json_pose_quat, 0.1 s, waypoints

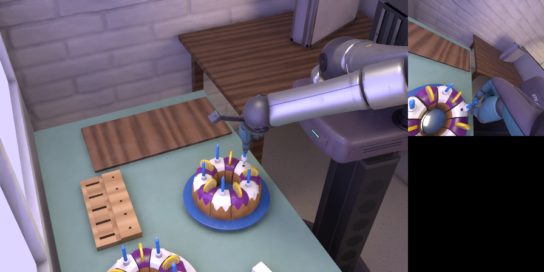R 304 -4 163, 0 -2 -100, -31 -95 2, 0, tips 15 38 124, 16 58 125, 6 44 71, -10 40 63, -21 40 57. Base. Camera 658 795 945, -21 -73 -65, -96 29 0
{"arm": {"position": [0.304, -0.004, 0.163], "rotation": [0.008, 0.987, -0.159, 0.000], "gripper": 0.000, "thumb": [0.015, 0.038, 0.124], "index": [0.016, 0.058, 0.125], "middle": [0.006, 0.044, 0.071], "ring": [-0.010, 0.040, 0.063], "little": [-0.021, 0.040, 0.057]}, "base": [0.000, 0.000, 0.000]}

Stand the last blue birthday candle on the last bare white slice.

{"arm": {"position": [0.305, -0.003, 0.150], "rotation": [0.017, 0.987, -0.159, -0.003], "thumb": [0.016, 0.040, 0.123], "index": [0.016, 0.056, 0.125], "middle": [0.006, 0.043, 0.071]}}
